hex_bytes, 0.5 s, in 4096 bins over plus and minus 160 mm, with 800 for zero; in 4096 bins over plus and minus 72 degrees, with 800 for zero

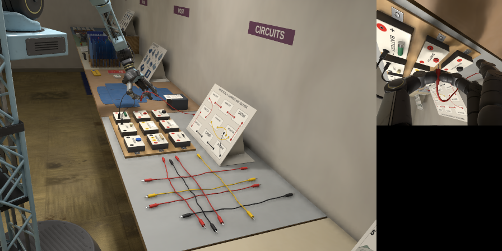R -228 588 1732, 42 83 -37, 66 0 75, 4, tips 0 -17 158, 30 95 176, 0 10 161, -30 94 176. Base. Camera 712, 3 39 92, 100 -8 0

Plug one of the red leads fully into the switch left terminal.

9886DE900771721755FFF8007F380D80080080080082A82B8007F3807800800800
